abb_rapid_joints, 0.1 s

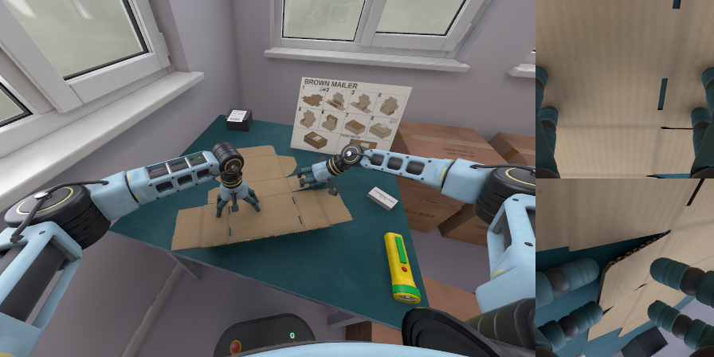R joints 83 58 -104 87 -61 40 90, 558 -216 16, 29 56 -77, -25 82 51, 32, tips 19 -24 109, 19 24 109, -19 25 109, -19 -25 109. L joints 78 19 -90 83 -101 84 156, 485 33 14, 1 0 -100, -2 100 0, 112, tips 19 66 131, 19 -66 131, -19 -66 131, -19 67 131. Torso joints 573. Base. Head -9 47. Camera 127 -15 533, 67 -10 -73, -16 -99 0
T_ROB_R: MoveAbsJ [82.6,58.5,-104.0,87.3,-60.6,40.0,90.5], vmax, fine, tool0;
T_ROB_R: g_MoveTo 31.7;
T_ROB_R: Set_thumb [18.6,-23.9,109.3];
T_ROB_R: Set_index [18.6,23.9,109.1];
T_ROB_R: Set_middle [-18.6,24.8,109.2];
T_ROB_R: Set_ring [-18.6,-24.6,108.7];
T_ROB_L: MoveAbsJ [78.4,18.8,-90.5,83.4,-100.6,84.3,156.2], vmax, fine, tool0;
T_ROB_L: g_MoveTo 111.7;
T_ROB_L: Set_thumb [18.5,66.5,131.1];
T_ROB_L: Set_index [18.6,-66.4,131.1];
T_ROB_L: Set_middle [-18.6,-66.3,131.1];
T_ROB_L: Set_ring [-18.6,66.6,131.0];
Set_torso [573.2];
Set_base [0.0,0.0,0.0];
Set_head [-9.0,47.2];

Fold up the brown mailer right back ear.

T_ROB_R: MoveAbsJ [86.4,59.1,-109.4,92.6,-70.0,31.1,110.8], vmax, fine, tool0;
T_ROB_R: g_MoveTo 31.5;
T_ROB_R: Set_thumb [18.6,-24.1,109.2];
T_ROB_R: Set_index [18.6,24.3,108.5];
T_ROB_R: Set_middle [-18.6,24.6,109.1];
T_ROB_R: Set_ring [-18.6,-20.5,106.7];
T_ROB_L: MoveAbsJ [77.4,18.4,-91.2,82.4,-101.1,83.3,155.8], vmax, fine, tool0;
T_ROB_L: g_MoveTo 102.0;
T_ROB_L: Set_thumb [18.5,60.6,133.7];
T_ROB_L: Set_index [18.6,-60.9,133.3];
T_ROB_L: Set_middle [-18.6,-64.3,132.1];
T_ROB_L: Set_ring [-18.6,57.3,133.5];
Set_torso [572.1];
Set_base [-0.2,0.0,0.0];
